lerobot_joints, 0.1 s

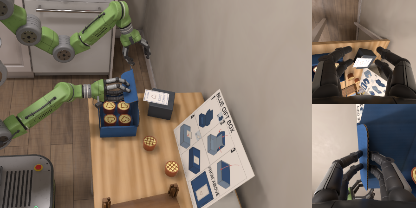R joints -31 -24 29 103 102 40 51, 574 -51 198, 100 0 5, 5 0 -100, 0, tips 19 -9 146, 18 7 146, -18 7 146, -18 -9 146. L joints 3 35 5 96 69 -143 -114, 659 178 180, 44 -17 -88, 90 14 42, 58, tips 19 37 146, 18 -37 146, -18 -37 146, -18 37 146. Torso joints 719. Base. Camera 360 -1131 1264, 22 67 -71, 98 -16 14
{"right_j1.pos": -31.2, "right_j2.pos": -24.0, "right_j3.pos": 28.8, "right_j4.pos": 103.1, "right_j5.pos": 102.3, "right_j6.pos": 39.8, "right_j7.pos": 51.3, "right_grip.pos": 0, "right_thumb_x.pos": 18.9, "right_thumb_y.pos": -8.9, "right_thumb_z.pos": 146.4, "right_index_x.pos": 18.4, "right_index_y.pos": 6.9, "right_index_z.pos": 146.5, "right_middle_x.pos": -18.4, "right_middle_y.pos": 7.2, "right_middle_z.pos": 146.1, "right_ring_x.pos": -18.4, "right_ring_y.pos": -8.8, "right_ring_z.pos": 145.5, "left_j1.pos": 2.9, "left_j2.pos": 35.3, "left_j3.pos": 5.3, "left_j4.pos": 96.3, "left_j5.pos": 68.5, "left_j6.pos": -143.4, "left_j7.pos": -113.8, "left_grip.pos": 46, "left_thumb_x.pos": 18.9, "left_thumb_y.pos": 37.1, "left_thumb_z.pos": 146.2, "left_index_x.pos": 18.4, "left_index_y.pos": -36.6, "left_index_z.pos": 146.0, "left_middle_x.pos": -18.4, "left_middle_y.pos": -36.7, "left_middle_z.pos": 146.4, "left_ring_x.pos": -18.4, "left_ring_y.pos": 36.8, "left_ring_z.pos": 146.4, "t1.pos": 718.8, "forward.pos": 0.0, "left.pos": 0.0, "turn_left.pos": 0.0}

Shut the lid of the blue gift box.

{"right_j1.pos": -32.4, "right_j2.pos": -27.3, "right_j3.pos": 32.9, "right_j4.pos": 105.0, "right_j5.pos": 107.6, "right_j6.pos": 44.0, "right_j7.pos": 43.5, "right_grip.pos": 1, "right_thumb_x.pos": 18.9, "right_thumb_y.pos": -10.5, "right_thumb_z.pos": 146.4, "right_index_x.pos": 18.4, "right_index_y.pos": 8.4, "right_index_z.pos": 146.5, "right_middle_x.pos": -18.4, "right_middle_y.pos": 8.8, "right_middle_z.pos": 146.1, "right_ring_x.pos": -18.4, "right_ring_y.pos": -10.4, "right_ring_z.pos": 145.6, "left_j1.pos": 2.9, "left_j2.pos": 35.3, "left_j3.pos": 5.4, "left_j4.pos": 96.4, "left_j5.pos": 68.7, "left_j6.pos": -143.6, "left_j7.pos": -113.6, "left_grip.pos": 46, "left_thumb_x.pos": 18.9, "left_thumb_y.pos": 37.3, "left_thumb_z.pos": 146.2, "left_index_x.pos": 18.4, "left_index_y.pos": -36.9, "left_index_z.pos": 146.1, "left_middle_x.pos": -18.4, "left_middle_y.pos": -37.0, "left_middle_z.pos": 146.4, "left_ring_x.pos": -18.4, "left_ring_y.pos": 37.2, "left_ring_z.pos": 146.4, "t1.pos": 718.7, "forward.pos": 0.0, "left.pos": 0.1, "turn_left.pos": 0.0}
